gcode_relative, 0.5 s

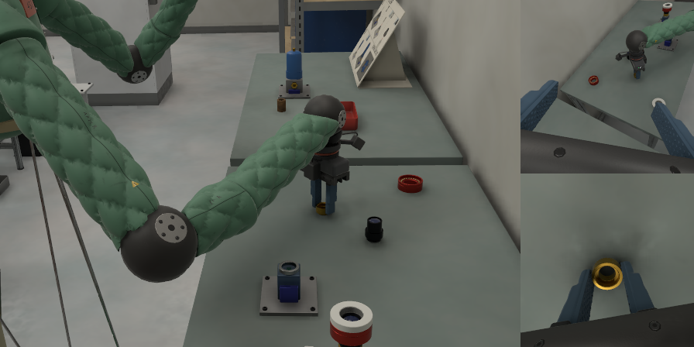R 722 -246 21, 0 0 -100, 40 -92 0, 33. L 700 181 461, 30 -82 -49, -92 -11 -38, 110. Camera 300 -1414 672, 21 88 -42, 97 -25 -3

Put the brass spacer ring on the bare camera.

T1 G91 G1 X-25.9 Y-42.5 Z41.7 A-0.2 B0.1 C21.7 S22.9
T2 G91 G1 X0.4 Y-0.1 Z-0.3
